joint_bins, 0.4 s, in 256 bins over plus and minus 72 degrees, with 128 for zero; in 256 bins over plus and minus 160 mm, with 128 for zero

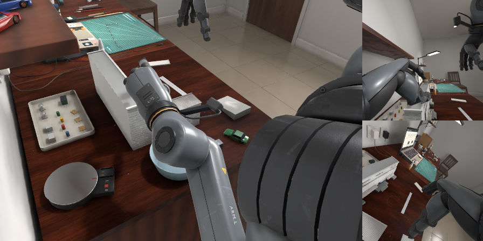R joints 75 46 -50 92 -125 87 -125, 606 -32 263, 0 0 -100, 100 0 0, 96, tips 17 -13 122, 29 106 124, 6 107 125, -18 107 121. L joints -27 14 -22 137 -39 -20 74, 489 160 221, 78 -41 -47, -61 -37 -70, 22, tips 17 -20 124, 26 -72 125, 6 -44 75, -13 -40 67. Torso joints 587. Camera 24 370 540, 64 -40 -66, -52 -86 2

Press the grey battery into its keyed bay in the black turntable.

128 128 128 128 128 128 128 255 128 128 128 128 128 128 128 128 128 128 128 128 138 128 101 134 132 74 116 57 128 128 128 128 128 128 128 128 128 128 128 128 128
